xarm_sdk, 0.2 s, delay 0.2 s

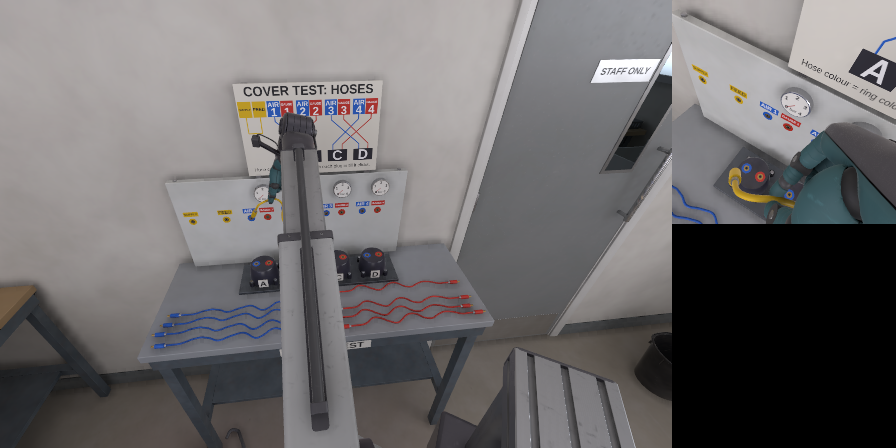R 477 -498 1262, 9 43 -90, 58 -76 -31, 0, tips 17 41 121, 21 57 121, 6 36 86, -8 31 78, -18 32 70. Base. Head -64 35. Camera -9 90 1696, 35 -74 -58, -90 -43 0
arm.set_servo_cartesian([476.6, -497.8, 1261.7, -161.1, -18.7, 31.2])
arm.set_gripper_position(0)
arm.move_thumb(17.4, 40.7, 121.1)
arm.move_index(20.7, 56.6, 120.9)
arm.move_middle(6.2, 36.4, 86.4)
arm.move_ring(-8.4, 31.5, 78.3)
arm.move_little(-18.2, 32.4, 70.4)
base.move(0.0, 0.0, 0.0)
head.move(-64.3, 35.2)

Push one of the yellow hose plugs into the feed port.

arm.set_servo_cartesian([476.5, -497.7, 1262.1, -161.1, -18.7, 31.2])
arm.move_thumb(17.7, 49.0, 117.9)
arm.move_index(20.5, 46.6, 117.1)
arm.move_ring(-8.4, 31.5, 78.2)
arm.move_little(-17.4, 32.0, 70.5)
base.move(0.1, 0.1, 0.0)
